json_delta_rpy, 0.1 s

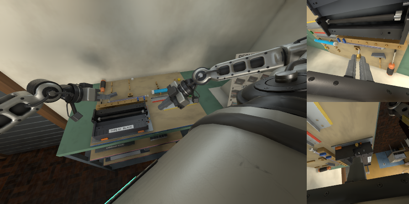R 300 -246 113, 30 64 -71, -90 43 0, 0. L 492 -64 134, 16 -65 -74, 77 55 -32, 10. Base. Head -38 51. Camera 100 -46 498, 50 -38 -78, -61 -79 0

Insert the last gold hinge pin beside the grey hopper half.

{"left": {"position": {"x": -1.1, "y": 7.2, "z": 0.1}, "rotation": {"roll": -0.1, "pitch": 6.6, "yaw": 4.5}, "grip": 0.00}}
